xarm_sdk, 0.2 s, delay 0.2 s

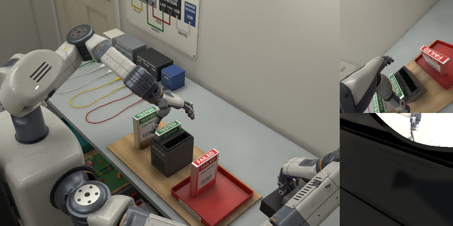R 477 -488 255, -1 0 -100, 0 100 0, 11, tips 15 32 124, 20 58 126, 4 58 125, -13 57 122, -28 54 109. L 475 -46 206, 0 -1 -100, -99 17 0, 96, tips 15 27 115, 21 -120 115, 4 -121 116, -12 -121 112, -28 -116 93. Base. Camera -154 -748 998, 52 59 -62, 76 -65 1
right.set_servo_cartesian([476.8, -488.0, 254.6, -180.0, -0.3, 179.8])
right.set_gripper_position(98)
right.move_thumb(15.0, 31.8, 123.8)
right.move_index(20.5, 57.7, 125.5)
right.move_middle(3.8, 58.1, 125.4)
right.move_ring(-13.0, 57.2, 121.8)
right.move_little(-27.8, 54.5, 109.5)
left.set_servo_cartesian([474.7, -46.5, 205.9, 179.9, -0.8, -99.6])
left.set_gripper_position(850)
left.move_thumb(15.0, 26.6, 114.8)
left.move_index(21.1, -120.1, 115.0)
left.move_middle(4.0, -120.6, 116.0)
left.move_ring(-12.4, -121.3, 112.0)
left.move_little(-28.2, -116.5, 92.9)
base.move(0.0, 0.0, 0.0)

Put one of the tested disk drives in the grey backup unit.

right.set_servo_cartesian([476.6, -487.9, 255.2, -179.9, -0.3, 179.8])
right.set_gripper_position(0)
right.move_thumb(15.7, 48.8, 117.9)
right.move_index(20.0, 45.0, 120.6)
right.move_middle(4.1, 54.9, 124.2)
right.move_ring(-12.7, 54.8, 120.9)
right.move_little(-27.7, 54.3, 109.4)
left.set_servo_cartesian([474.1, 53.8, 203.3, 179.0, -0.3, -99.6])
left.move_thumb(15.5, 26.3, 114.5)
left.move_index(21.1, -120.4, 115.0)
left.move_middle(3.9, -120.6, 116.6)
left.move_ring(-12.5, -121.1, 112.0)
left.move_little(-28.5, -118.1, 92.0)
base.move(0.0, 0.2, 0.0)
